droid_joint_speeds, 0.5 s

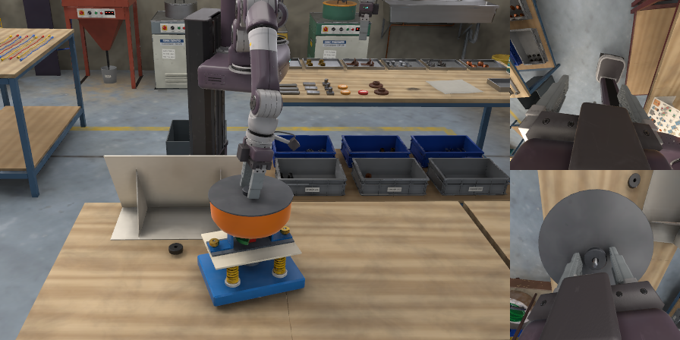R joints 72 52 14 74 -15 39 89, 180 -668 281, -15 -8 -99, -52 85 1, 53. L joints 18 13 9 107 0 51 -18, 400 300 481, 0 0 -100, 0 -100 0, 94. Torso joints 987. Base. Camera 443 -1801 914, -19 87 -45, 97 22 2

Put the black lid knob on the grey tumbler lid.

[0.16, -0.28, -0.02, 0.23, 0.12, 0.06, -1.02, 0.31, 0.00, 0.00, 0.00, 0.00, 0.00, 0.00, 0.00, 0.00, 0.000, 0.000, 0.000, 0.000]
